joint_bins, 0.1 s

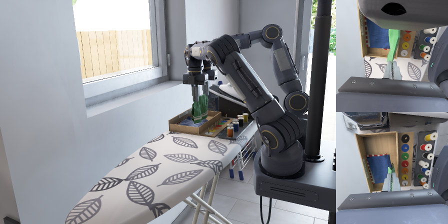R joints -10 25 8 81 -23 82 -68, 487 -168 1090, 0 0 -100, -100 -1 0, 2. L joints -27 44 18 65 -27 87 -43, 485 -41 1089, 0 0 -100, -100 0 0, 2. Torso joints 510. Base. Camera -85 1187 1399, 49 -83 -26, -87 -50 -5

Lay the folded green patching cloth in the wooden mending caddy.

130 127 127 128 128 128 126 7 127 130 128 126 128 128 129 9 128 128 128 128
